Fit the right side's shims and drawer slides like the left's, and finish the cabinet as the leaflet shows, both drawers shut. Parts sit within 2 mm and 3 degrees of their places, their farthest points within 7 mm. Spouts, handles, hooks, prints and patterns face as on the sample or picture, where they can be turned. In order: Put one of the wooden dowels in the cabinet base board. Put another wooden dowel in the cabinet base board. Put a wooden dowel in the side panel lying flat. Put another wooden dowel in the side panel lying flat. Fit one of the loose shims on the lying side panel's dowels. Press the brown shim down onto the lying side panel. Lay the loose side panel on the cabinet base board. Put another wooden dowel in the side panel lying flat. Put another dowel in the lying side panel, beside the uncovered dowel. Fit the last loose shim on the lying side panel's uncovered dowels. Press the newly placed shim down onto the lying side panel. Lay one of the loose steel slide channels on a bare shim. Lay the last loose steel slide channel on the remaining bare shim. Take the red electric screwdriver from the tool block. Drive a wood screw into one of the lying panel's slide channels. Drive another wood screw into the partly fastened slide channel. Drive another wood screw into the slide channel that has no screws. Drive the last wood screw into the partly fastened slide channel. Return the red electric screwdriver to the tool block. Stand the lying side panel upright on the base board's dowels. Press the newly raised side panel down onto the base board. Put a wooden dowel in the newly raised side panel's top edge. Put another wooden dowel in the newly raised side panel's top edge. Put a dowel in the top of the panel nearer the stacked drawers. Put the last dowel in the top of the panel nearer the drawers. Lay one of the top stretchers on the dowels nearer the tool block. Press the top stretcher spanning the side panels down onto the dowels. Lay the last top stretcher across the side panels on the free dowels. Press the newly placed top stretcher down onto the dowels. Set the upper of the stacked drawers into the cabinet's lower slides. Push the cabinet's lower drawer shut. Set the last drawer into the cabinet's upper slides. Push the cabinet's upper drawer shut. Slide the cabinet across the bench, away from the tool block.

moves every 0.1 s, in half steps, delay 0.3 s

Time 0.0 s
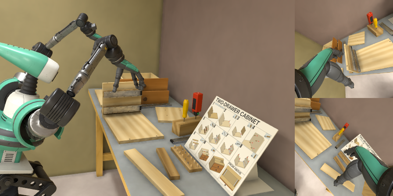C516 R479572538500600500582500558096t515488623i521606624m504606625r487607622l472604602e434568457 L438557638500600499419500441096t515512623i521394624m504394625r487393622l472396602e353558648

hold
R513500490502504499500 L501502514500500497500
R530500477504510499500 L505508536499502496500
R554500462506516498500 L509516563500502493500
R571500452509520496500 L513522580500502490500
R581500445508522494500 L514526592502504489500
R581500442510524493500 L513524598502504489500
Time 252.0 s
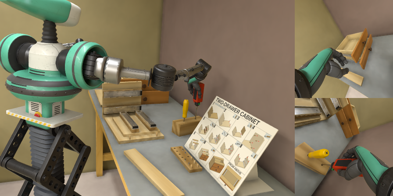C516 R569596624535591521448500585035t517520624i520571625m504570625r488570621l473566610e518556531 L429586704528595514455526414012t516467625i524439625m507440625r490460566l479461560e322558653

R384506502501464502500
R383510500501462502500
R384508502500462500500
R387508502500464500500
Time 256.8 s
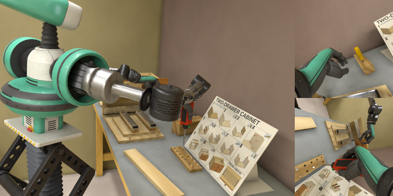C516 R548606551528591529428500569036t515520624i520570625m504570625r487570622l472566609e515558450 L522602614550587506422547460012t516467625i524439625m507440625r490460566l479461560e395572622

L566528441504516489500
L554520455503512490500
L529510476502508493500
L510502493
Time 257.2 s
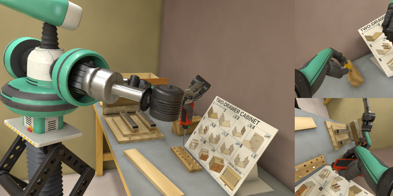C516 R548606551528591529428500569036t515520624i520570625m504570625r487570622l472566609e515558450 L538608600557582501421555472012t516467625i524439625m507440625r490460566l479461560e408578613

hold
hold
hold
Rt499544482r501493498l499499500
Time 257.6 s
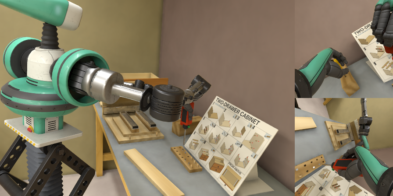C516 R548606551528591529428500569036t515520624i520570625m504570625r487570622l472566609e515558450 L542610597559581500422557476012t516467625i524439625m507440625r490460566l479461560e411580610

R496502495503498498500
R492508489506500495500
R488512484508500494500
R488514484507500492500
R492510489505500494500
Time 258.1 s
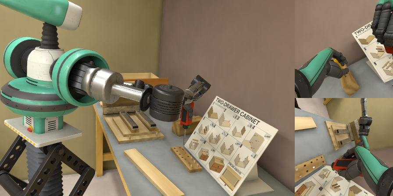C516 R547607550530590531428500569036t514520624i520570625m504571625r488571622l471566609e514558448 L542610597559581500422557476012t516467625i524439625m507440625r490460566l479461560e411580610

Rl502499500
R499498498
hold
hold
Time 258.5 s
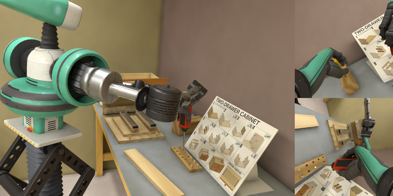C516 R546609548533588534428500569036t514520624i520570625m504571625r488571622l471566609e512557444 L542610597559581500422557476012t516467625i524439625m507440625r490460566l479461560e411580610

R497502500
R497506502
hold
R498500501
hold
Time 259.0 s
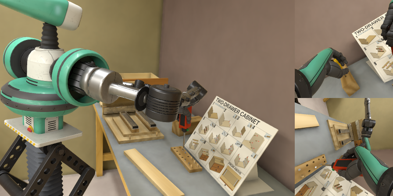C516 R546610548533588534428500569036t514520624i520570625m504571625r488571622l472566609e512557445 L542610597559581500422557476012t516467625i524439625m507440625r490460566l479461560e411580610

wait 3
R497496500
Rt501544483m500485495l500498500
hold
R499498498
hold
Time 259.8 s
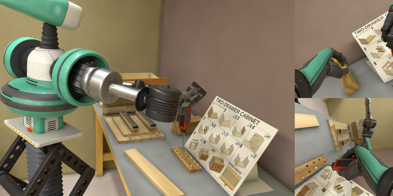C516 R545611549533588534428500569036t514520624i520570625m503570625r488570622l471566609e512557445 L542610597559581500422557476012t516467625i524439625m507440625r490460566l479461560e411580610

Rt501544482r500493498l501500500
R499500498
R500504500
R500506500
R498506501
hold
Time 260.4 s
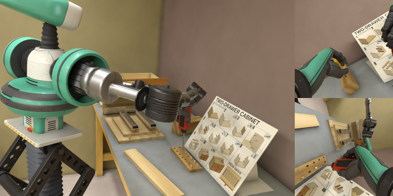C516 R546611548533588534428500569036t514519624i520570625m503570625r487570621l471566609e512557445 L542610597559581500422557476012t516467625i524439625m507440625r490460566l479461560e411580610

hold
hold
hold
hold
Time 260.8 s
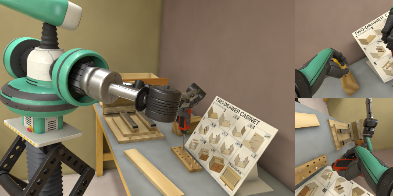C516 R545612549533588535428500569036t513519624i520570625m503570625r487570621l471566609e512557445 L542610597559581500422557476012t516467625i524439625m507440625r490460566l479461560e411580610

hold
R500502500
R500504500
L500500500
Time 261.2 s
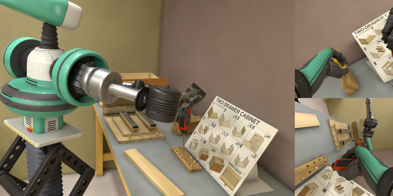C516 R545612549533588535428500569036t513519624i520570625m503570625r487570621l471566609e512557445 L542610597559581500422557476012t516467625i524439625m507440625r490460566l479461560e411580610

hold
Rt503544483r501494499l501498500
hold
hold
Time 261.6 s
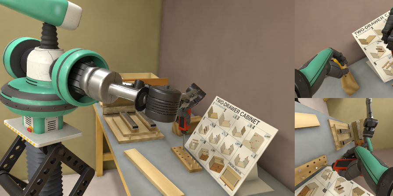C516 R545612548533588535428500569036t513519624i520570625m503570625r487570621l471566609e512557445 L542610597559581500422557476012t516467625i524439625m507440625r490460566l479461560e411580610

Rl501500500
hold
hold
R500504500
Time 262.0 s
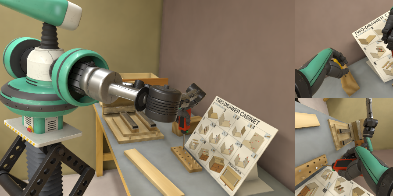C516 R545612549533588535428500569036t513519624i520570625m503570625r487571622l471566610e512557445 L542610597559581500422557476012t516467625i524439625m507440625r490460566l479461560e411580610

Rt504544483l500498499
hold
hold
hold
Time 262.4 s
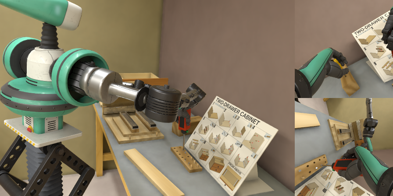C516 R545612548533588535428500569036t513519624i520570625m503570625r487571622l471566609e512557445 L542610597559581500422557476012t516467625i524439625m507440625r490460566l479461560e411580610

hold
R501506502
hold
hold
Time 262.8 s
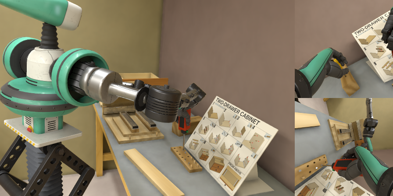C516 R545612548533588535428500569036t513519624i520570625m503570625r487571622l471565609e512557445 L542610597559581500422557476012t516467625i524439625m507440625r490460566l479461560e411580610

hold
hold
hold
R502500499
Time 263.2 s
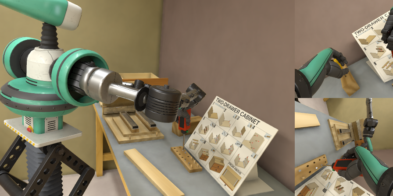C516 R545612549533588535428500569036t513519624i520570625m503570625r487571622l471565609e512557445 L542610597559581500422557476012t516467625i524439625m507440625r490460566l479461560e411580610

R502496499
R500490500
R500486500
R499480498
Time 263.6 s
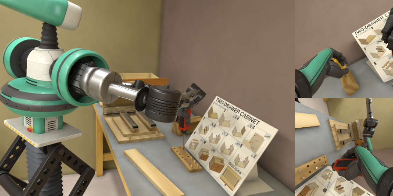C516 R545612548533588534428500569036t514519624i520570625m503570625r487570622l471565609e512557445 L542610597559581500422557476012t516467625i524439625m507440625r490460566l479461560e411580610

R499478498
R497476500
R500476500
R500476500
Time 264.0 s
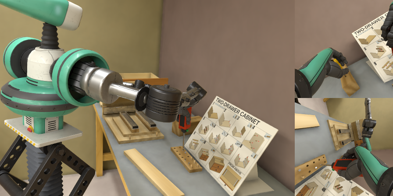C516 R545609548533588534428500569036t514519624i520570625m503570625r487570622l471565609e512557444 L542610597559581500422557476012t516467625i524439625m507440625r490460566l479461560e411580610

R500478500
R498484501t503544482l502500500
hold
hold
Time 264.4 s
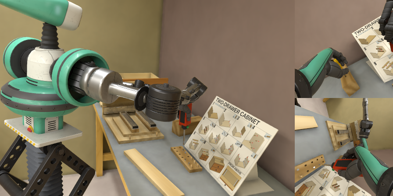C516 R545605548533588534428500569036t514519624i520570625m503570625r487570622l471565609e512556444 L542610597559581500422557476012t516467625i524439625m507440625r490460566l479461560e411580610

R499498498
R500498497501500502500
R508502497502500506500
R515508496504498509500
R518514494504498512500
